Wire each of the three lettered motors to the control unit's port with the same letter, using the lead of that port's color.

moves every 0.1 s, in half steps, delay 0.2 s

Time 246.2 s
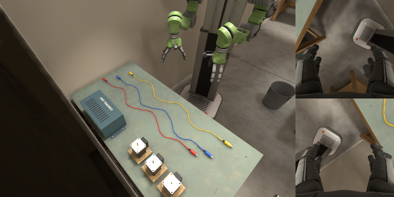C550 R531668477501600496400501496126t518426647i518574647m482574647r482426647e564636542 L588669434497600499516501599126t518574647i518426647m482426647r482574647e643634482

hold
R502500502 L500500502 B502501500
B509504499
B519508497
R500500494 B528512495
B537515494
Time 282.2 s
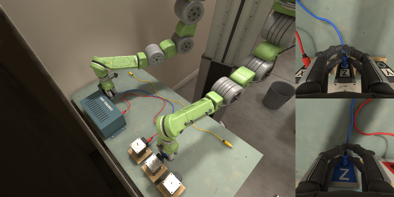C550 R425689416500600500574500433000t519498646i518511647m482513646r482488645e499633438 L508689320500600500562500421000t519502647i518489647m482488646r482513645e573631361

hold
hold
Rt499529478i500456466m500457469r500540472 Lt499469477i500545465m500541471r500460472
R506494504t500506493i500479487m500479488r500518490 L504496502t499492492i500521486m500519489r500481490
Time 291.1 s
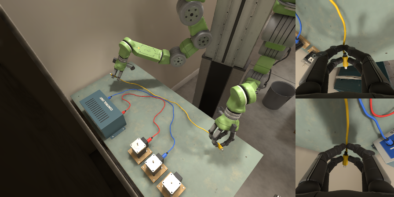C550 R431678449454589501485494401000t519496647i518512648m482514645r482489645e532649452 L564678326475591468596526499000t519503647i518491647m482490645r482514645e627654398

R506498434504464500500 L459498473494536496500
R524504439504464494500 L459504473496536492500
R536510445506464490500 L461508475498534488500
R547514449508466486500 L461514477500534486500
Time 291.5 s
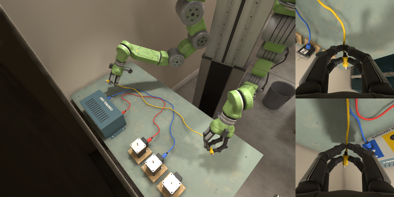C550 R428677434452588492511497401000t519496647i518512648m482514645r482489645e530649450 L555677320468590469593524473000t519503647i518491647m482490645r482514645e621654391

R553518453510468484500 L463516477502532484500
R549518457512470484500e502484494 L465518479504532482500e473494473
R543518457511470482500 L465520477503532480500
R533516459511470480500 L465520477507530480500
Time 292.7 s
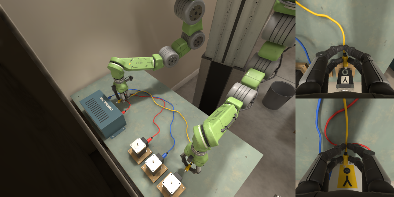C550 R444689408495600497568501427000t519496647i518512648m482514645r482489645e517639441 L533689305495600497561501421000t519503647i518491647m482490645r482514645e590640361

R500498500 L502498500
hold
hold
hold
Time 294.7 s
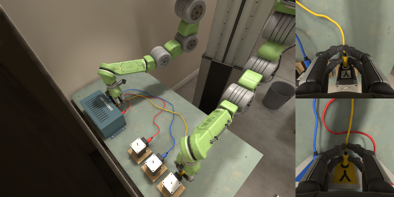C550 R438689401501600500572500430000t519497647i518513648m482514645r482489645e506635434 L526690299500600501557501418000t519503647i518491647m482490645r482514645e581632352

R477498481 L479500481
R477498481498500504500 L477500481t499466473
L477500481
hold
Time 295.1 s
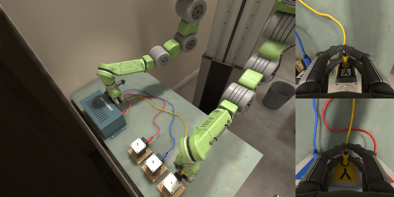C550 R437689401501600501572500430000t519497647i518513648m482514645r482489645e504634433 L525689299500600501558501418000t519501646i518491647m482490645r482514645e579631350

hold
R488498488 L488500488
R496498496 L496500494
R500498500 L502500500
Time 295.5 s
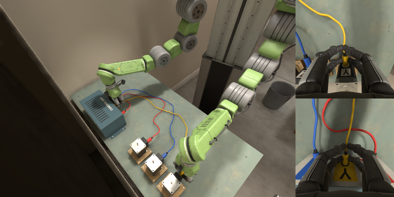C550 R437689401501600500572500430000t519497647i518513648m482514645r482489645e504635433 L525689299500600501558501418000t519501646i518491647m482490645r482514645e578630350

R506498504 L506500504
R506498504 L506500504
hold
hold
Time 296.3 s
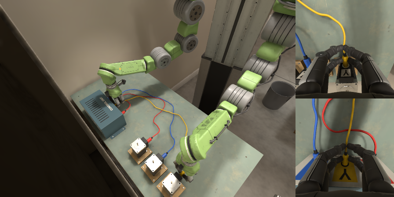C550 R438689401500600500572500430000t519497647i518513648m482514645r482489645e507636435 L526689299500600500557500418000t519501646i518491647m482490645r482514645e581633353

R506494504t499478500i500510497m500510500r500487500 Lt499523500i500486498m500487500r500510500
R506490504t499469501i500524499m500522501r500475502 L506492504t499529501i500473499m500475501r500521501
R506478506t499466501i500529499m500525501r500472501 L508480506t500536501i500468500m500471501r500524501
R508464506498500502500t500481500i500522501m500519501r500480501 L508464506498500502500t500520500i500477501m500480501r500518501
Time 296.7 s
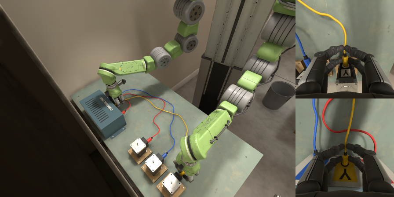C550 R438689401500600500572500430009t519488645i518513645m482516645r482485645e508636435 L526689299500600500557500418006t518511645i518489644m482486645r482517645e582633353

R508442506496500508500t500495500i500508500m500507500r500493500 L514442510494500506500t500508500i500492500m500493500r500507500
R510424506492500516500i500501500 L522428517488500512500t500499500r500501500
R512418506489500524500i500498500m500499500r500502500 L531424525483500518500t500498501i500502501
R512424508487502530500t500501500e524506511 L539432531477500523500r500499500e560524556
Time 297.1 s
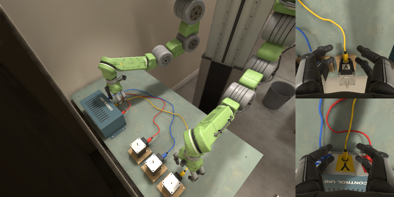C550 R439680402496600498572502430059t518462646i518538646m482537646r482462646e509634436 L528680301496600497557500418059t518538646i518462646m482463646r482537646e584633355

R512426508485502532500m500499500 L545440537475498525500
R514424508485502532500e551504525 L551446543475498525500e539522539
R514422510485504530500e549498523 L553450547477498525500e572536568
R512424508487504528500e538500517 L555456546479498523500
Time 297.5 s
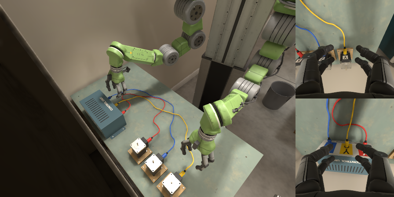C550 R440664403474596488570510429057t518464647i518536646m482537646r482464646e518636440 L535667307480596481558496419056t518536647i518464647m482464646r482537646e596638366

R510440508491504520500 L545468537485498518500
R508460506494502514500 L531478525490498510500
R502482502 L514490512494500504500
R500496500498500502500 L504498504
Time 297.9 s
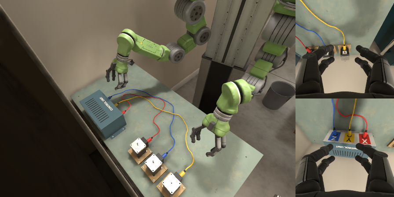C550 R442649405457588481565516426056t518464647i518536646m482537646r482464646e527636444 L545658315467588467560493421056t518536647i518464647m482464646r482537646e611645381

R500500500 L500500500500500500500
hold
hold
hold
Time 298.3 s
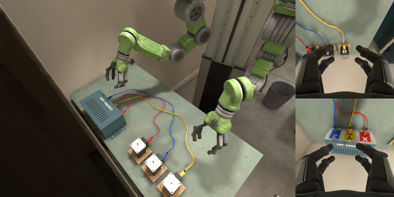C550 R442649405456587480565516426056t518464647i518536646m482537646r482464646e528636445 L545657315466588466560493421056t518536647i518464647m482464646r482537646e611646381

hold
hold
hold
hold
hold
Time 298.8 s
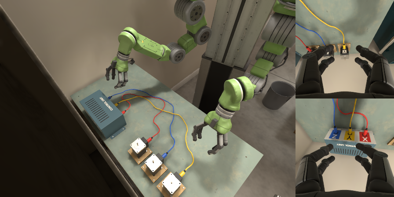C550 R442649405456587480565516426056t518464647i518536646m482537646r482464646e528636445 L545657316466588466560493421056t518536647i518464647m482464646r482537646e611646381

hold
hold
hold
hold
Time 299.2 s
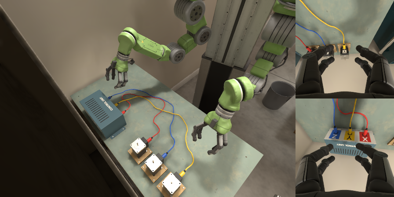C550 R442649405456588480565516426056t518464647i518536646m482537646r482464646e528636445 L545657315466588466560493421056t518536647i518464647m482464646r482537646e611646381

hold
hold
hold
hold
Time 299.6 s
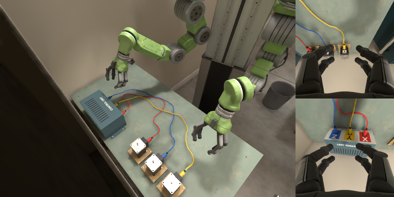C550 R442649405456588480565516426056t518464647i518536646m482537646r482464646e528636445 L545657315466588466560493421056t518536647i518464647m482464646r482537646e611646381

done
